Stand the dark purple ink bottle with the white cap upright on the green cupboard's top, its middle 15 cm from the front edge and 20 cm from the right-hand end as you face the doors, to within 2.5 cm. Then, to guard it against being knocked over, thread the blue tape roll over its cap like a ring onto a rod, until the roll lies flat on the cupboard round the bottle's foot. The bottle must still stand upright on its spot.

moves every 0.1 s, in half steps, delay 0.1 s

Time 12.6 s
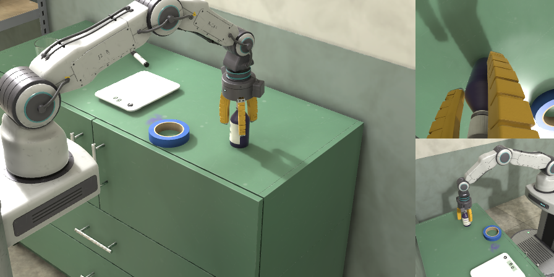C531 R526733653505600503418506443063e476640616

hold
R501466497500500500505
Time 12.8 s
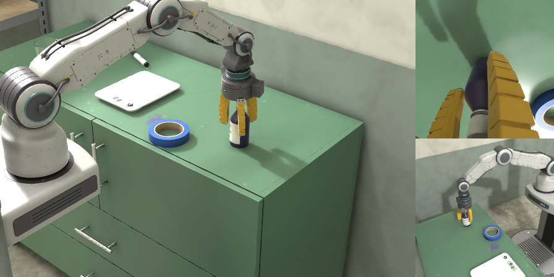C531 R526733653505600503418506443063e476640616

R499432498500500500504
R493410499
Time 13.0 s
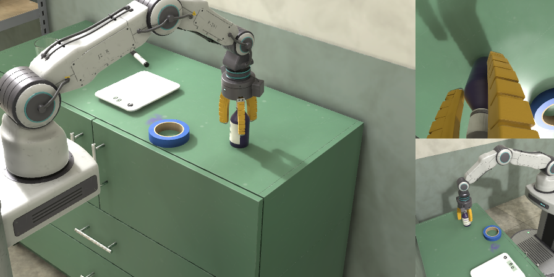C531 R526731653505600503418506443063e476638615

R481410498502498499500
R454428498505494496500
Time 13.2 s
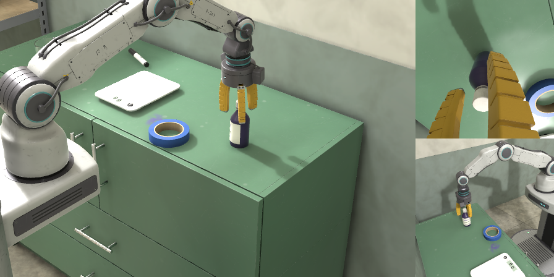C531 R525721653505600504418506443065e474633614

R425456497505490493493
R407484497505486493500
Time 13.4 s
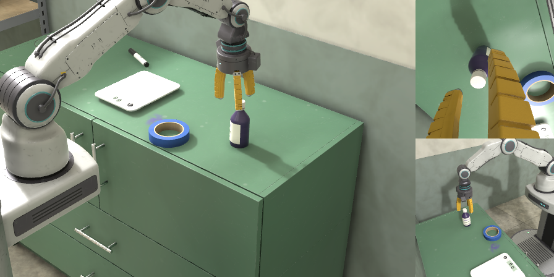C531 R521713652507600505419508442068e469624612

R404504496505484493494
R404524496505484493500
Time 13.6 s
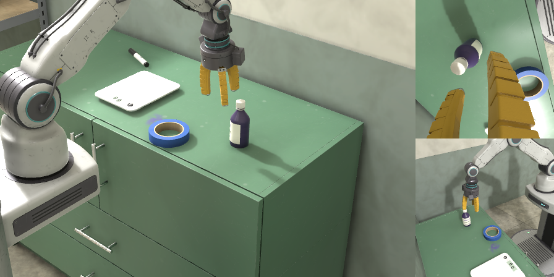C531 R511710652510599508423512438063e462615611

R406536495505484493495
R411546495506484495500
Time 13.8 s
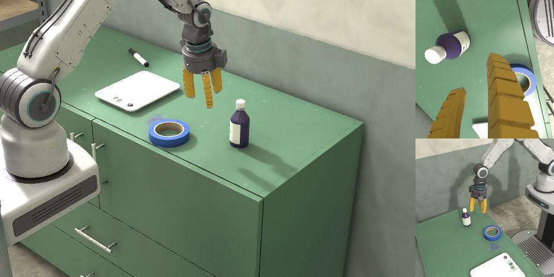C531 R501713652512599511427516433059e457609610

R416552497506484495494
R420560499506484495500
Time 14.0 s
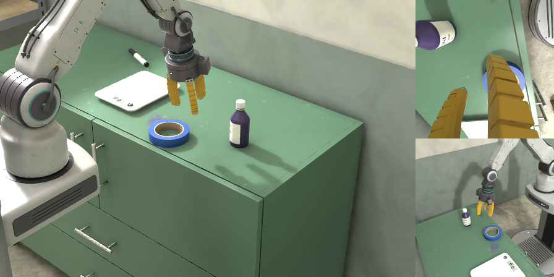C531 R491718651514598514432520430056e453607611

R423560498505484496495
R432554498505486496500
